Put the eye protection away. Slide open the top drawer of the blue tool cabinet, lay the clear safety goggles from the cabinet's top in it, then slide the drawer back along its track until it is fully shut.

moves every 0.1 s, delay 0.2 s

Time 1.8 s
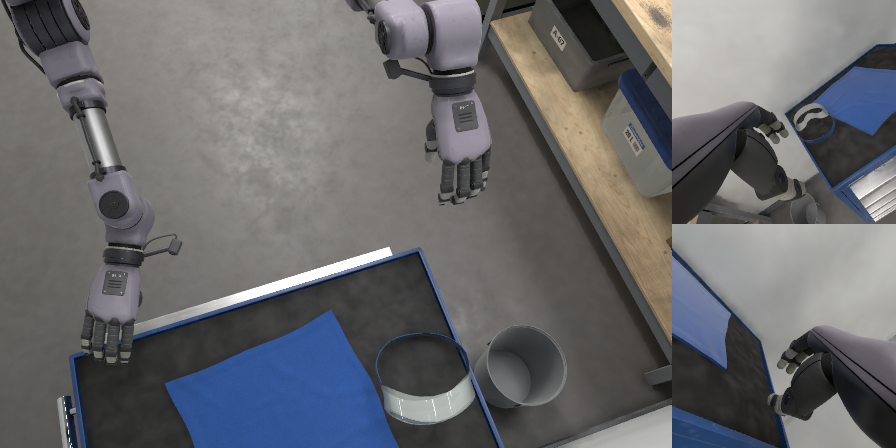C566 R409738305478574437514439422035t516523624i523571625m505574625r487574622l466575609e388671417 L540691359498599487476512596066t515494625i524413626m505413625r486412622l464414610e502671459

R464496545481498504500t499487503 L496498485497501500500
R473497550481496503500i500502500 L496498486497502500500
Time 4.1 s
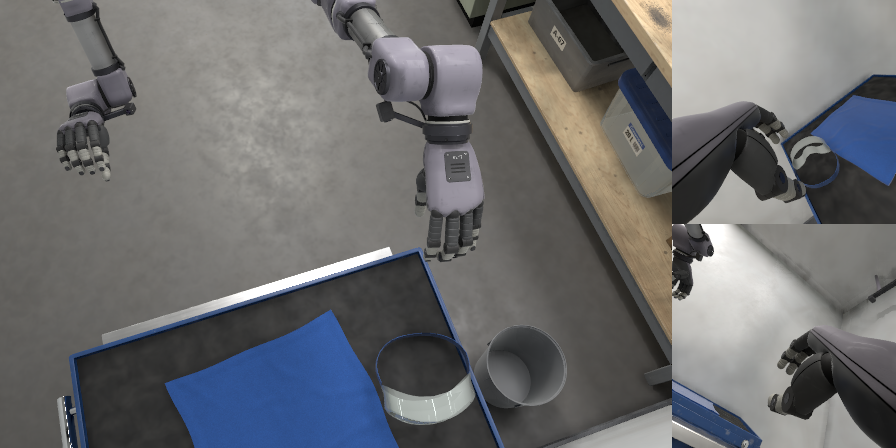C566 R391732385531523408507403478038t515520625i523573625m505573625r487574622l466574609e371675468 L533687335493596474485525596066t515494625i524413625m505413625r486412622l464414610e498666440

R500526500e502523493 L500526500e499522501
R500527500e502524492 L500527500e499522501
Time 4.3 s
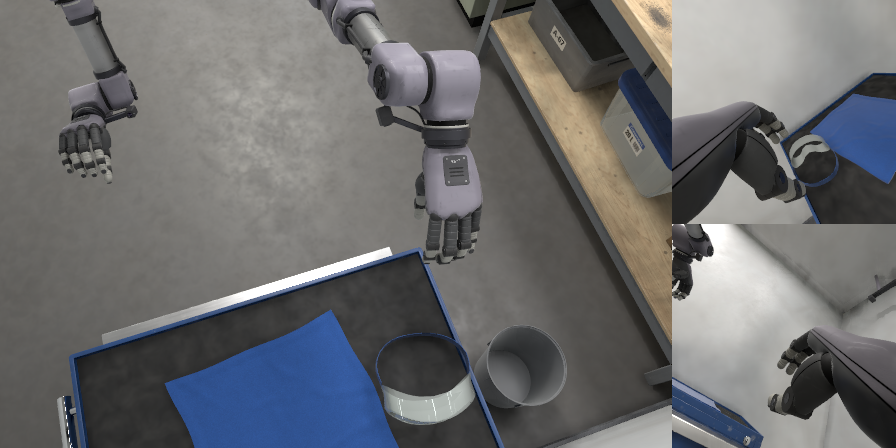C566 R391735385531523408507403478038t515520625i523573625m505573625r487574622l466574609e371678468 L533691335493596474485525596066t515494625i524413625m505413625r486412622l464414610e497669440

R499523500e501522496 L499523500e500521501
R500519500e499520502 L500518500e500520500
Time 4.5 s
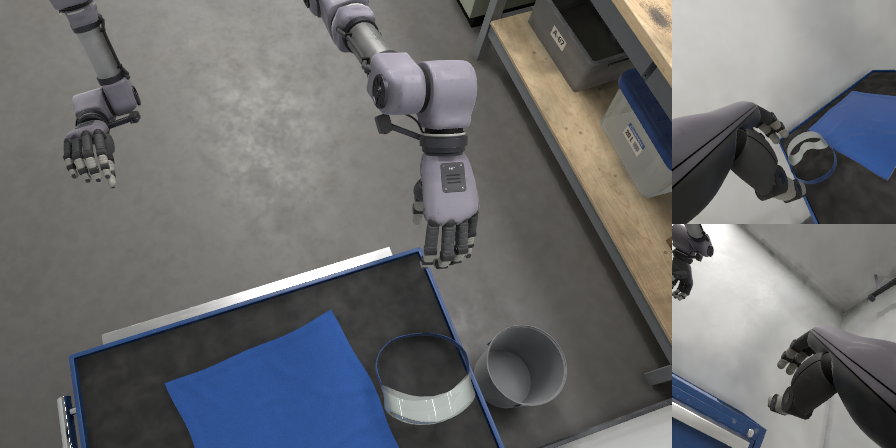C566 R391741385531523408507403478038t515520625i523573625m505573625r487574622l466574609e371683466 L533696335493596474485525596066t515494625i524413625m505413625r486412622l464414610e497673440

R500520500e500520502 L500519500e500521500
R500521500e500521501 L500520500e500521500
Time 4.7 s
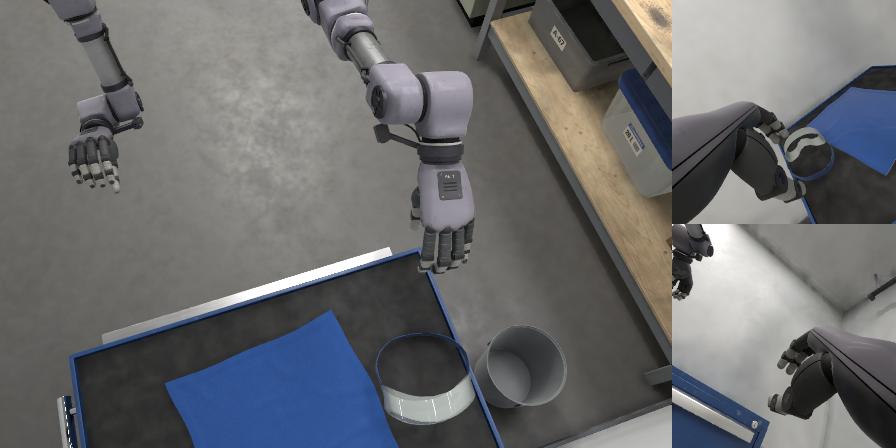C566 R390746385531522408507403479038t515520625i523573625m505573625r487574622l466574609e371687465 L533701335493596474485525596066t515494625i524413625m505413625r486412622l464414610e497678440

R500521500e500521499 L500521500e500521500
R500521500e500521499 L500521500e500521500
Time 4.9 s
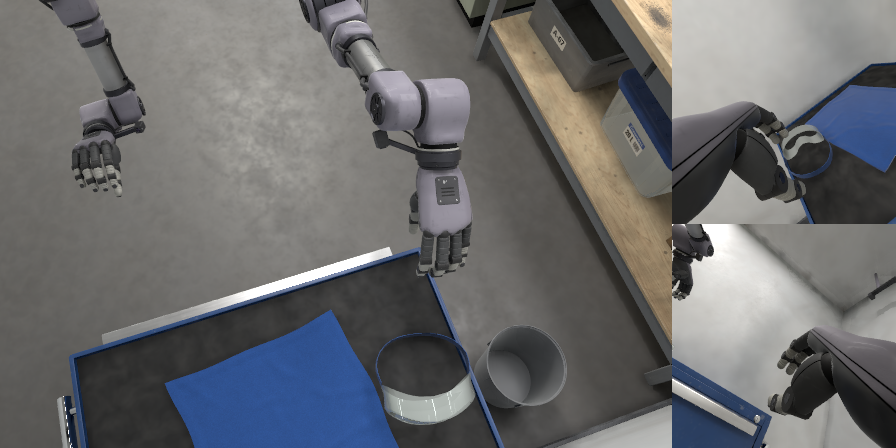C566 R391750385531523408507403478038t515520625i523573625m505573625r487574622l466574609e371692466 L533705335493596474485525596066t515494625i524413625m505413625r486412622l464414610e497682440

R500520500e500521500 L500521500e500521500
R500519500e500520502 L500519500e500521500
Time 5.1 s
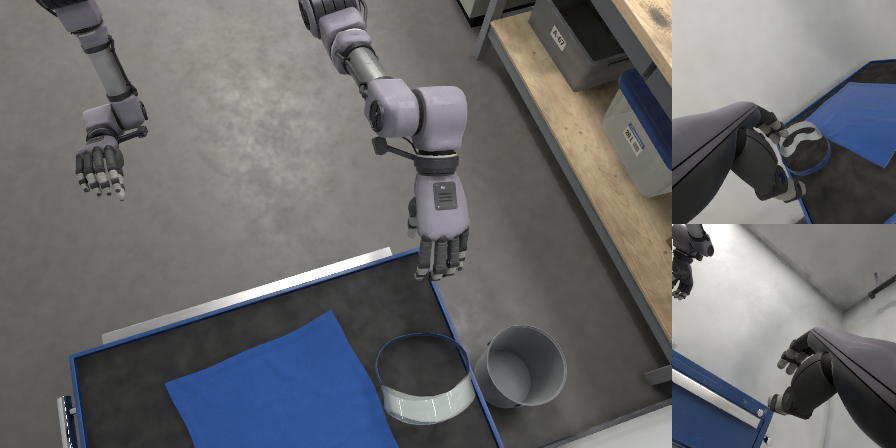C566 R390754385531523408507403478038t515520625i523573625m505573625r487574622l466574609e371696465 L533709335493596474485525596066t515494625i524413625m505413625r486412622l464414610e497687440

R500520500e500521501 L500520500e500521500
R500520500e500521501 L500520500e500521500
